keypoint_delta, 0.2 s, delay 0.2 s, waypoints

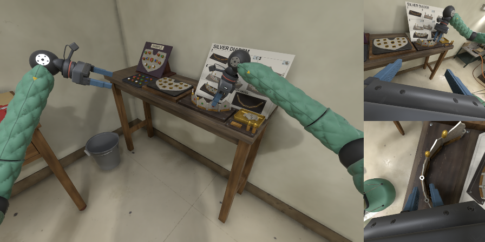R 156 383 702, -35 93 8, 23 0 97, 28. L -299 255 659, 87 39 29, 29 4 -95, 110. Camera 448, 0 58 82, 100 0 0

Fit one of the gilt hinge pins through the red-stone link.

R500498501499500494501500502 L500500500501500500501500500
